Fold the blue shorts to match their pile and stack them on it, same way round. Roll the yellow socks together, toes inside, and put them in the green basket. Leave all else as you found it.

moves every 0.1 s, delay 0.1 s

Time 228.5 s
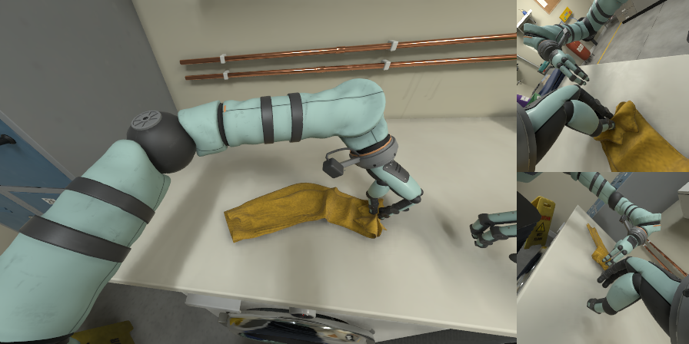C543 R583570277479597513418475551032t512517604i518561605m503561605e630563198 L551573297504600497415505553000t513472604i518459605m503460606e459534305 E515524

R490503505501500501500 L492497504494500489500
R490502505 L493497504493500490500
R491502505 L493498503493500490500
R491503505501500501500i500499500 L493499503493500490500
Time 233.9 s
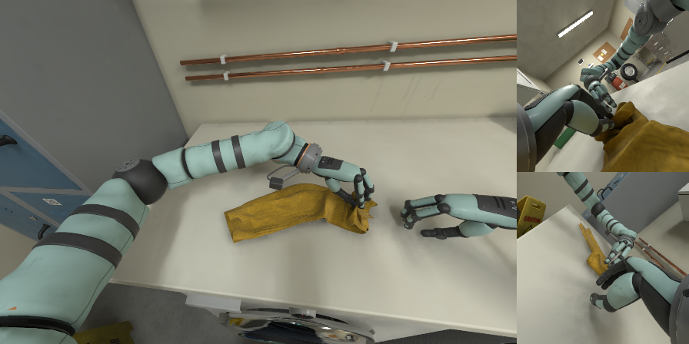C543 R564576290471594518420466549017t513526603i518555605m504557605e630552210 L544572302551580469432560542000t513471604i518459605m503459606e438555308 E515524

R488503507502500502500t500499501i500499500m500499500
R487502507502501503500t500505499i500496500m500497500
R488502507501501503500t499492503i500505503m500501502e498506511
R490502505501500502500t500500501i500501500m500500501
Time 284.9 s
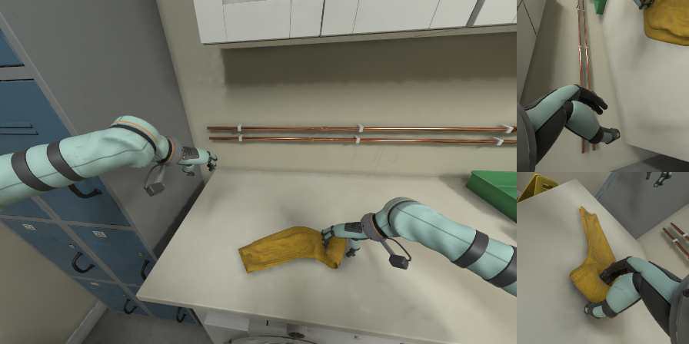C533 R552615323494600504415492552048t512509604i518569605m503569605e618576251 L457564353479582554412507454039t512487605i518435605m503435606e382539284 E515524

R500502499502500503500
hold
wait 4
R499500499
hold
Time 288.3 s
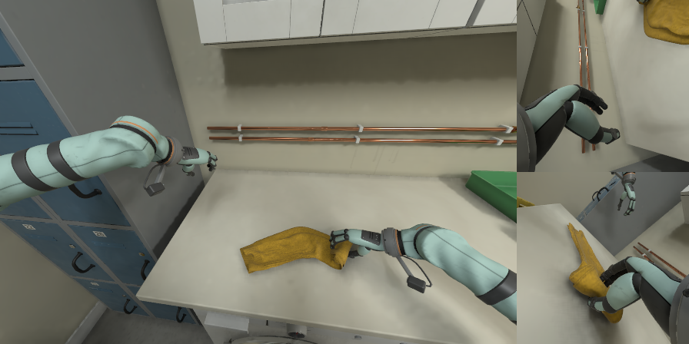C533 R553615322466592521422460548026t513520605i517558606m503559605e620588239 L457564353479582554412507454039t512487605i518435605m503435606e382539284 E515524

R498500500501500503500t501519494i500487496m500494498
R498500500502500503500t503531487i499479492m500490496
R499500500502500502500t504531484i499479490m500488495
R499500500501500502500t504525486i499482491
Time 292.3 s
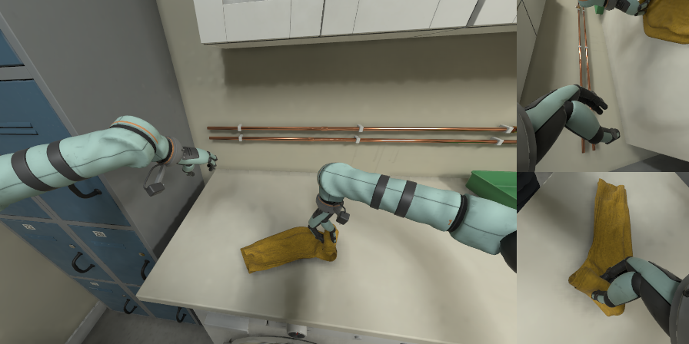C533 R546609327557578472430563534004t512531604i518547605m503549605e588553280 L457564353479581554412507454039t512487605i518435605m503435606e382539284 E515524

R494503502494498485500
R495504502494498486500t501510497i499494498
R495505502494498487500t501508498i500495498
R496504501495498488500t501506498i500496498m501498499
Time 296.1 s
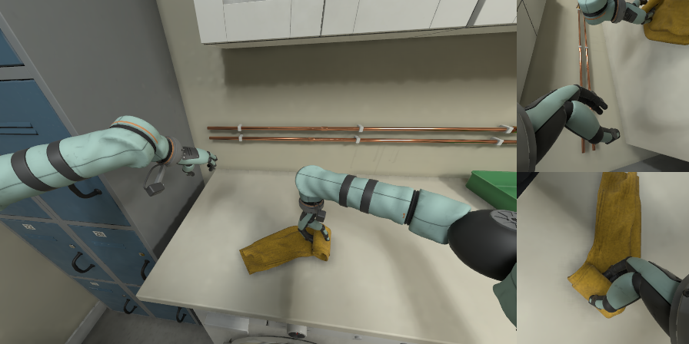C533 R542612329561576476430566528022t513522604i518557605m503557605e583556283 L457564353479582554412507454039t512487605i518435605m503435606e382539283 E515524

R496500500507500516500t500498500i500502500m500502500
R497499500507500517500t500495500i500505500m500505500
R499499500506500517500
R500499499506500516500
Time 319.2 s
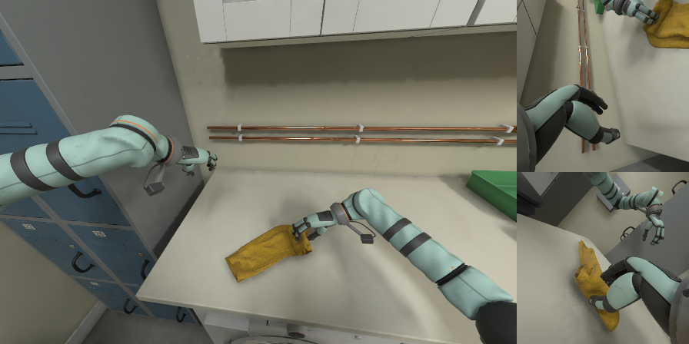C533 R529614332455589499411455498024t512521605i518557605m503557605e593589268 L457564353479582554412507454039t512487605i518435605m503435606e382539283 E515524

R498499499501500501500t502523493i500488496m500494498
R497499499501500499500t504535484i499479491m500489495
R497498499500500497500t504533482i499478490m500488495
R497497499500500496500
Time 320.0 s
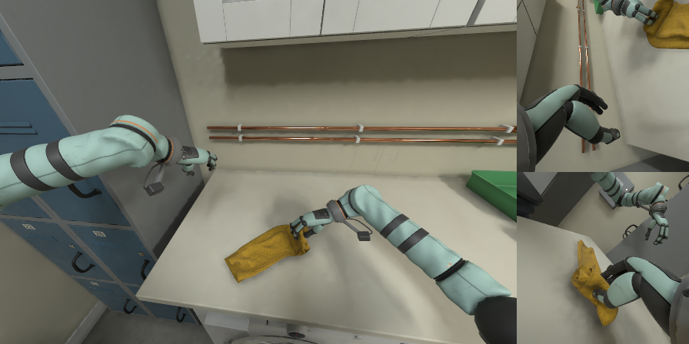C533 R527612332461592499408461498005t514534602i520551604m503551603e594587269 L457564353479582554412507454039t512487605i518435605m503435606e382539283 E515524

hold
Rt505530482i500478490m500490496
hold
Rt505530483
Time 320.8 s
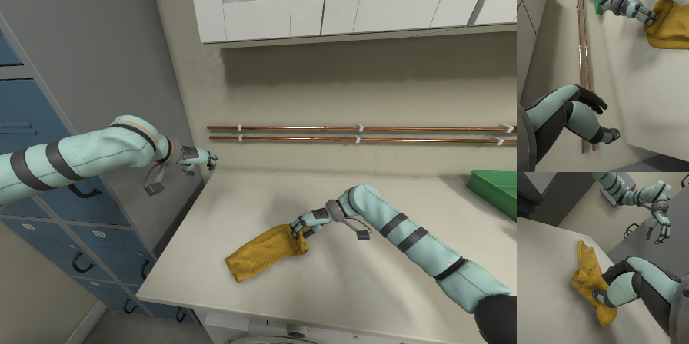C533 R527612332463593499407463497004t512533603i513551604m504550604e593586270 L457564353479582554412507454039t512487605i518435605m503435606e382539283 E515524

R501497497500499493500t503522490i503485494
R500496497500499490500t503520491i504486495m500495498
R500495496501498488500t503519492i503487495
R501495496501498486500t502518493i501487496
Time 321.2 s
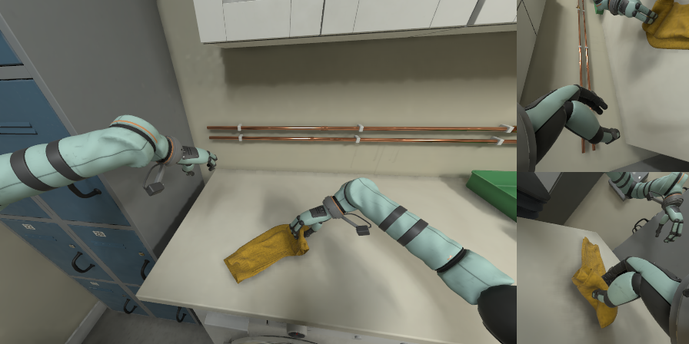C533 R527610330480598499402480495005t514532604i518550605m503549604e594581272 L457564353479582554412507454039t512487605i518435605m503435606e382539283 E515524

R501495496501498485500t501517493i500488496m501496499
R500495495501498485500t500516493i499489496
R499496495501498484500t500515494i500490497
R499497496501497484500t500512495i499492497m500497499
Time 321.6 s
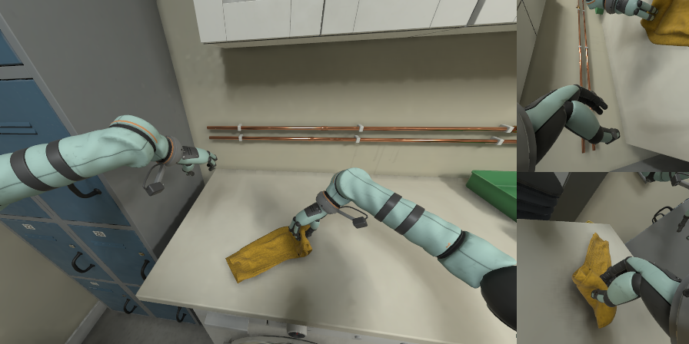C533 R528609329501600500400501492005t514532604i518550605m504549604e593573275 L457564353479582554412507454039t512487605i518435605m503435606e382539283 E515524

R499497496502497484500t500511496i499493498m500498499
R500498495502498484500t500510497i499494498m500498500
R499499495502498484500t500510497m500499500
R499499495502498484500
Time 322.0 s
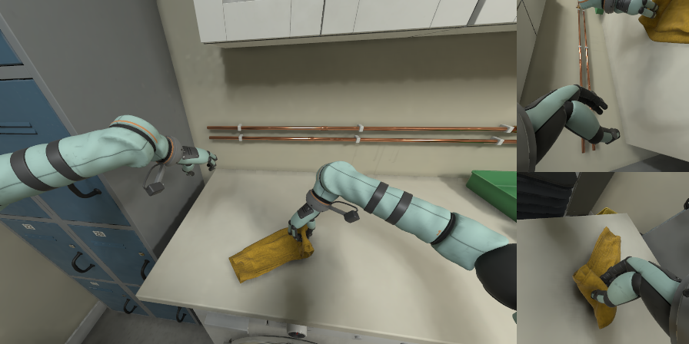C533 R529608328525597504404526489006t514531604i517550605m504549605e589565279 L457564353479582554412507454039t512487605i518435605m503435606e382539283 E515524

R499499495502498484500t500509497i500495498
R499500496502498484500t500507498i500496499
R498500495502498484500t499506498i500497499m500499500
R498500495502498485500
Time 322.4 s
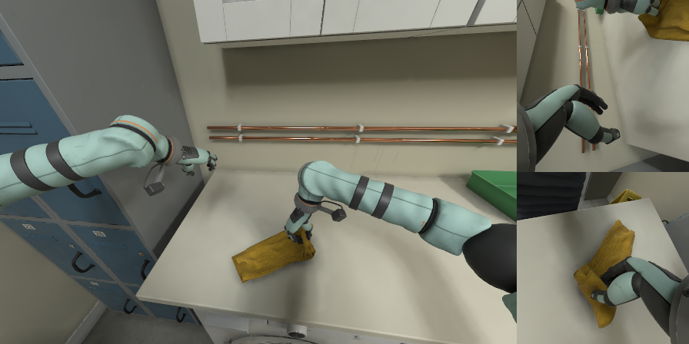C533 R529607326551586508415551487006t514531605i517550605m504549605e583558282 L457564353479582554412507454039t512487605i518435605m503435606e382539283 E515524

R498501496503498485500t499505499
R498502496503498484500t500504499i500497500m500500499
R498502496503498484500i500498500
R497503496503498485500t500504499
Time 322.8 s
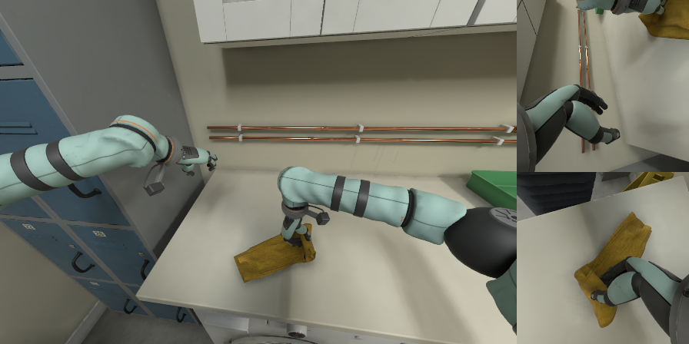C533 R528608325570571513431571487007t513531605i517551606m503550604e575553285 L457564353479582554412507454039t512487605i518435605m503435606e382539283 E515524

R497504496503498485500t500503499m500499500
R498505496503498486500
R498505496502499488500
R498504497502499490500t500503499i500499499
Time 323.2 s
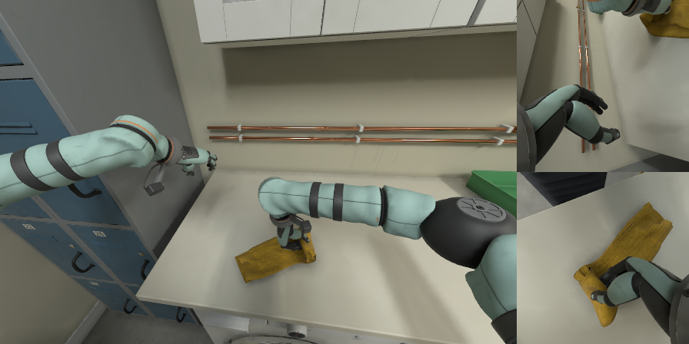C533 R528609324582554517447584488007t513530605i517550606m503550605e566551287 L457564353479582554412507454039t512487605i518435605m503435606e382539283 E515524

R498503498502499492500
R499503498501499495500
R500501498501499497500t500504499i500498500
Rt500507498i500495499m500499500
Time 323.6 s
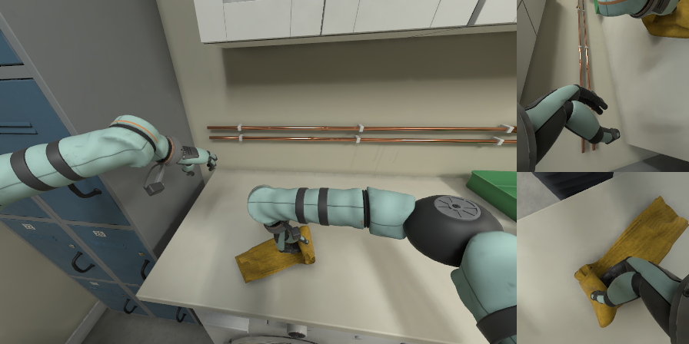C533 R527610324586548519453588489007t513530605i517551605m503550605e562550287 L457564353479582554412507454039t512487605i518435605m503435606e382539283 E515524

Rt500509498i500494499m500498500
Rt500508498i500495499
Rt500506498i500497499m500499500
Rt500505498
Ri500497499
Rt500504499
Ri500498500
hold
Rt500504499
hold
R499500498
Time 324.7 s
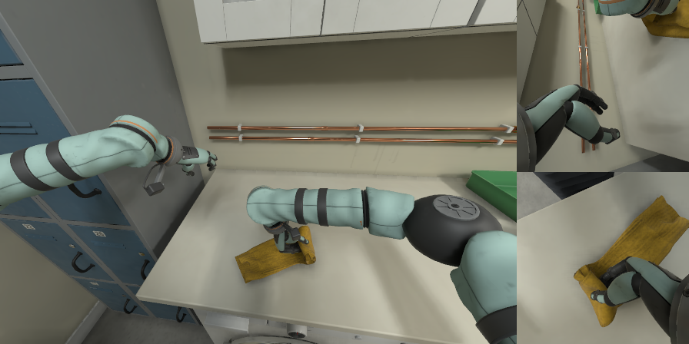C533 R527610324586548519453588489007t513530605i518550606m503549605e562550287 L457564353479582554412507454039t512487605i518435605m503435606e382539283 E515524

R498501498500499500500t500503499
R496501497500498499500
R495501496500498498500
R495501496500498499500
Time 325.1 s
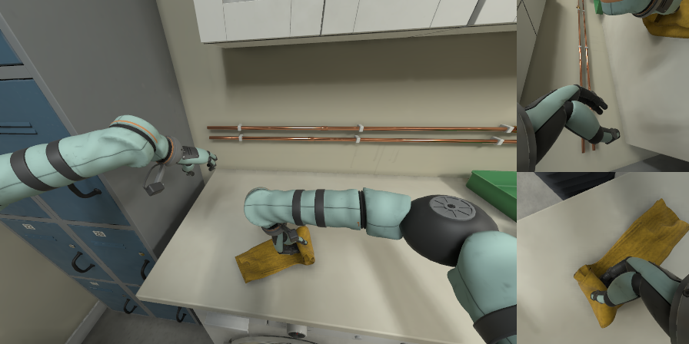C533 R526610323586547521455588488007t513530605i518550606m503549605e560550287 L457564353479582554412507454039t512487605i518435605m503435606e382539283 E515524

R494501497500498499500
R494502497500498499500
R495502497
R495502497500499500500
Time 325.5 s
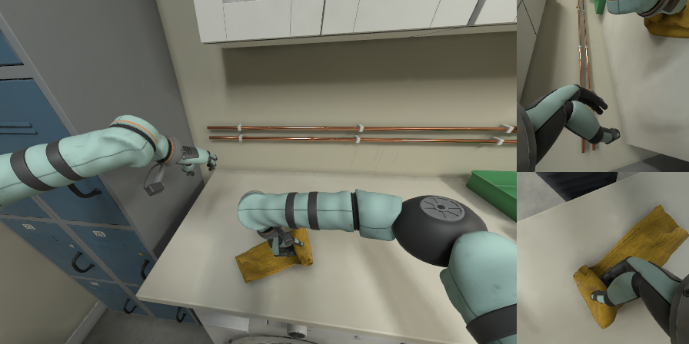C533 R523611322586546524456589487007t513530605i518550606m503549605e557550287 L457564353479582554412507454039t512487605i518435605m503435606e382539283 E515524

R495503497
R496502498
hold
hold
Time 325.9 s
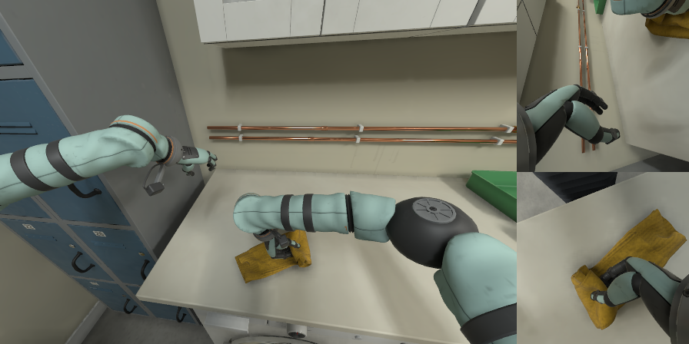C533 R521611322586546524456589487007t513530605i518550606m503549605e556551287 L457564353479582554412507454039t512487605i518435605m503435606e382539283 E515524

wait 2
R500500498499499505500
R500499498498499509500t499501499i500499499m500501500
R500499498497500513500t499497499i500502499m500503500
R499499498496500516500t499498500i500501500m500501500
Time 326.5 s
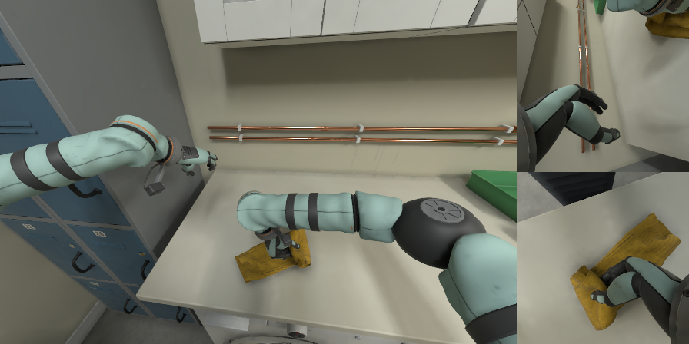C533 R521611322581554524448584484008t513530605i518550606m503550605e562552287 L457564353479582554412507454039t512487605i518435605m503435606e382539283 E515524

R498498498496500517500t500493500i500505500m500505500
R498499498495500517500t500496500i500503500m500502500
R498499498495499517500t500492500i500506500m500506500
R497499498495500517500t500499500i500501500m500501500
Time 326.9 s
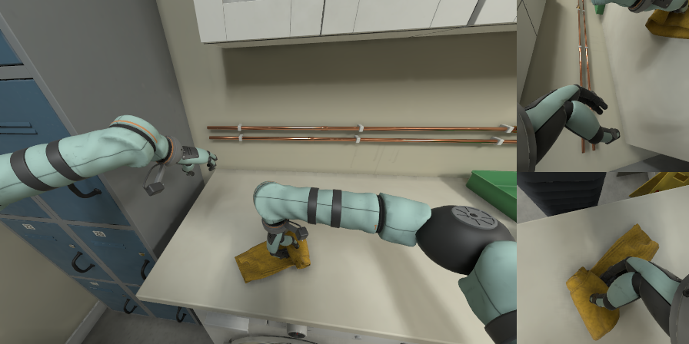C533 R519612321564575519428566479018t513524605i518554605m503554605e571557286 L457564353479582554412507454039t512487605i518435605m503435606e382539283 E515524

R496499497495500517500t500495500i500505500m500506500
R496499497495500517500t500499500i500501500m500502500
R498500498495500517500t500495500i500505500m500505500
R499500499495500517500t500497500
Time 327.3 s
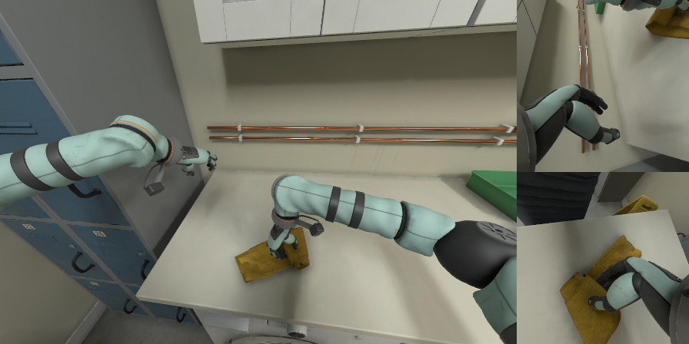C533 R516612320539592512412540474026t512520605i518558605m503559605e579564283 L457564353479582554412507454039t512487605i518435605m503435606e382539283 E515524

R500499499495500516500m500503500
R500498499495500516500
R501498499496500517500
R502498499496500517500
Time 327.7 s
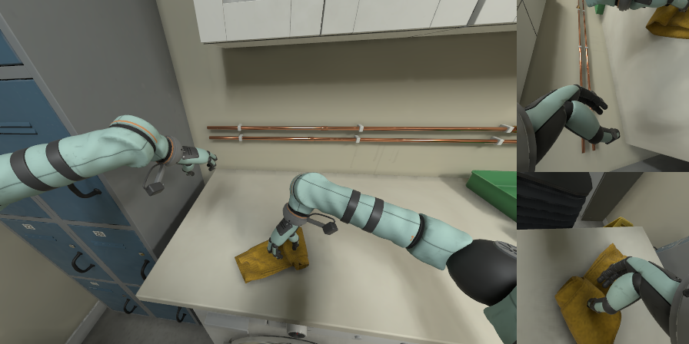C533 R515611320514599505405515472032t512517605i518561606m503561605e585571280 L457564353479582554412507454039t512487605i518435605m503435606e382539283 E515524

R502498500495500517500
R502498500495500517500t500501500i500499500m500499500
R502498499495500517500
R503498500495500516500
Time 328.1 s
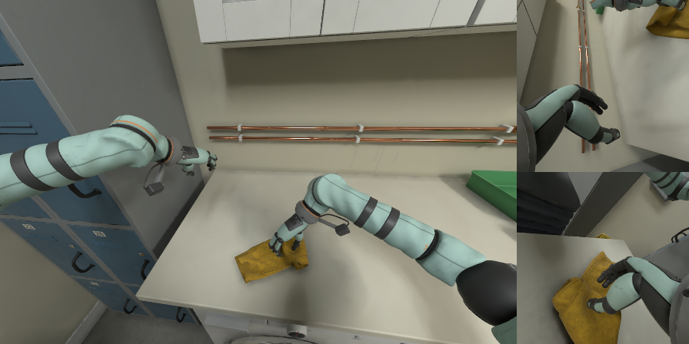C533 R515610320491600498405491472031t512518605i518561606m503561605e588579276 L457564353479582554412507454039t512487605i518435605m503435606e382539283 E515524

R503499500496500513500
R502500500497500510500
R501500499498500506500
hold
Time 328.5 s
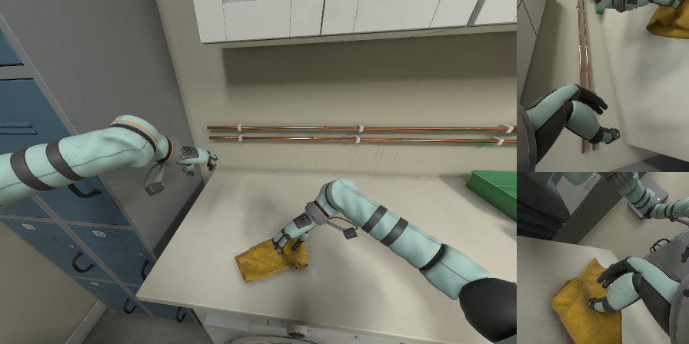C533 R516609320472596493408471473030t512518605i518561605m503561605e589583273 L457564353479582554412507454039t512487605i518435605m503435606e382539283 E515524

hold
hold
R501501499t500501500i500499500m500499500
R502501500500501500500t500503500i500497500m500497500
R503500500500502501500t501508498i500494499m500497499
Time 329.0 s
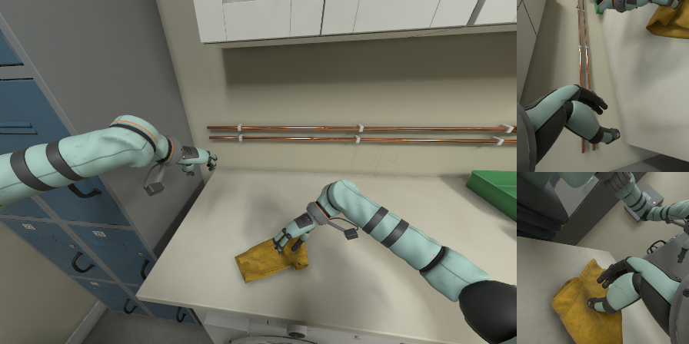C533 R516610320472596492408471474028t513519605i518560606m503560605e589584273 L457564353479582554412507454039t512487605i518435605m503435606e382539283 E515524

R503500500499502501500t500502500i500497500m500498500
R504501501499502501500t500505499i500496499m500498499
R504501501500502502500t501513497i500491498m500495499
R503501500500502502500t500502500i500496500m500496500
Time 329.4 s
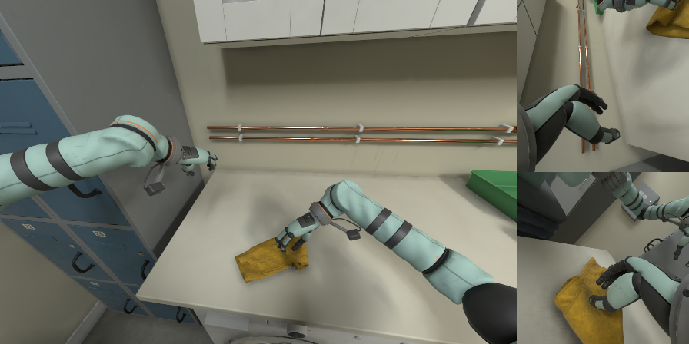C533 R518610321469595492408468477017t513526604i518554605m503556605e590585272 L457564353479582554412507454039t512487605i518435605m503435606e382539283 E515524

R503500500500503501500t500501501m500496501
R502500500501502496500t499497501i500502501m500501501
R501501499502501491500t501508498i500495498m500498499
R500500499503501487500t500499500i500501500m500499500
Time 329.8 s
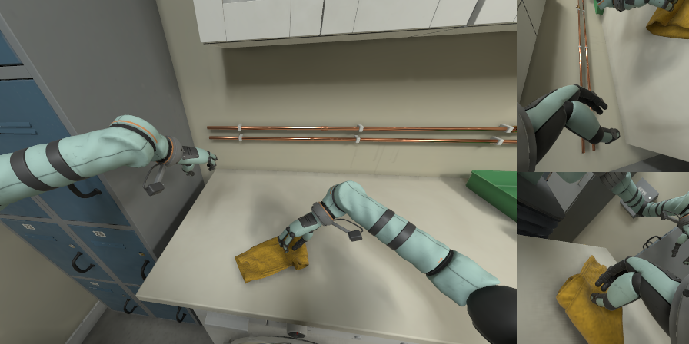C533 R519610321477597495405477479009t513530603i518550604m503553605e591583272 L457564353479582554412507454039t512487605i518435605m503435606e382539283 E515524

R499499499503500484500t500497501m500499500
R498500499504500483500
R498500499504500483500i500502501m500501500
R499500498504500483500
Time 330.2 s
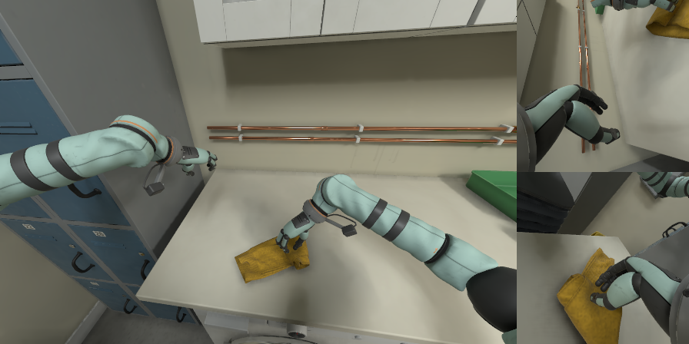C533 R519610321503600501402503479014t513526604i518553605m503553605e590575276 L457564353479582554412507454039t512487605i518435605m503435606e382539283 E515524

R498500498504500483500t500498500i500501500
R498500499504500483500i500501500
R499500499504500484500m500501500
R499500498504500484500i500501500
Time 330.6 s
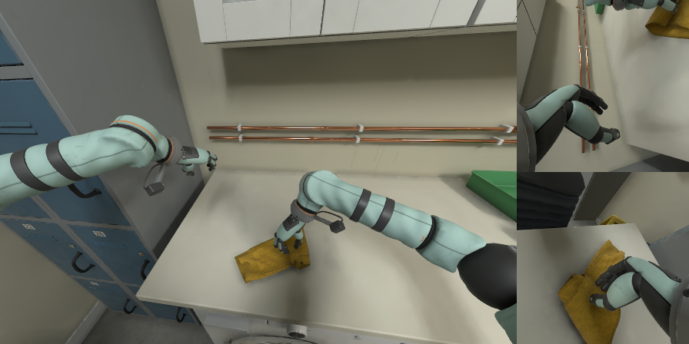C533 R519610321526596506406527480016t513525604i518554605m503554605e585567281 L457564353479582554412507454039t512487605i518435605m503435606e382539283 E515524

R498501498503500484500t500497500i500503500m500503500
R500501499502500488500
R501500499502500493500t500497500i500503500m500503500
R502500499501500499500t500496500i500503500m500503500
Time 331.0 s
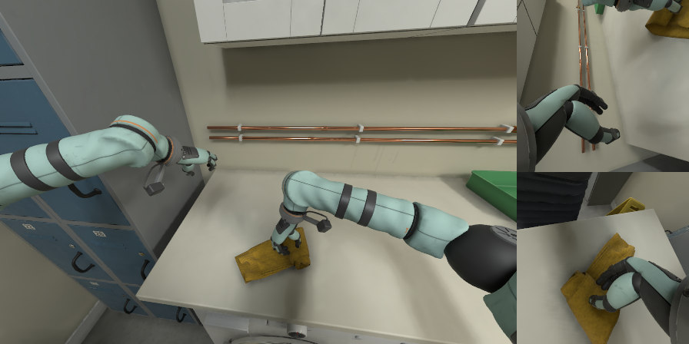C533 R519610321543590509412544481022t513522604i518557605m503557605e580561283 L457564353479582554412507454039t512487605i518435605m503435606e383539283 E515524

R503500500499500503500t500497500
R504499500499500505500t500495500i500505500m500505500
R505499500499500505500t500498500i500502500m500502500
R505500500499500505500t500494500i500506500m500506500
